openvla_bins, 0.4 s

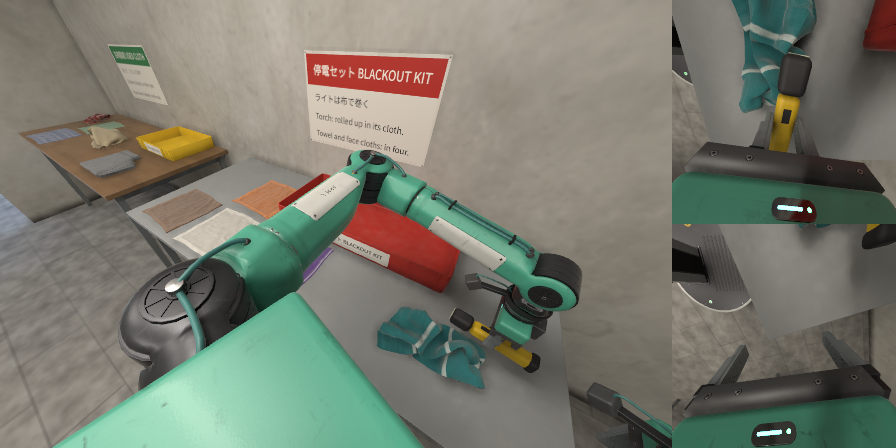R 405 382 330, 0 76 64, 66 -48 57, 110. L 351 251 502, 1 76 65, 65 -50 57, 29. Base. Head 50 40. Camera 647, 0 -77 -64

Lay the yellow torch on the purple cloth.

124 144 125 128 148 146 255 118 140 115 127 150 146 55 128 128 128 128 128
